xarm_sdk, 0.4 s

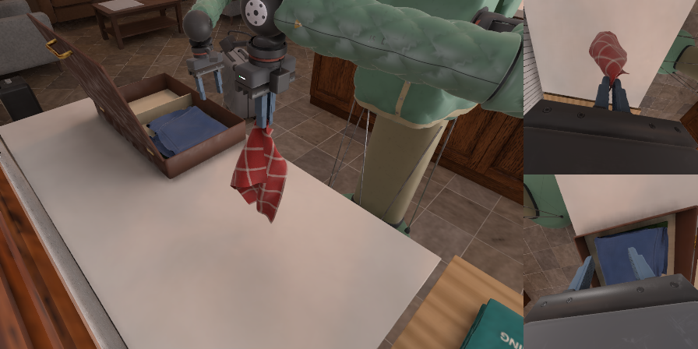R 586 -428 222, 1 18 -98, 100 0 0, 60. L 759 5 391, 1 0 -100, -100 0 -1, 7. Base. Camera 1146 394 736, -52 -53 -67, -72 69 1
right.set_servo_cartesian([586.0, -428.2, 221.7, 179.7, -10.2, 90.0])
right.set_gripper_position(462)
left.set_servo_cartesian([758.8, 4.6, 390.8, -179.7, -0.3, -90.2])
left.set_gripper_position(56)
base.move(0.0, 0.0, 0.0)

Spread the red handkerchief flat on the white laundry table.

right.set_servo_cartesian([585.9, -428.1, 221.8, 179.7, -10.2, 89.9])
left.set_servo_cartesian([758.9, 4.5, 390.9, -179.6, -0.3, -90.2])
left.set_gripper_position(53)
base.move(0.1, 0.1, 0.0)
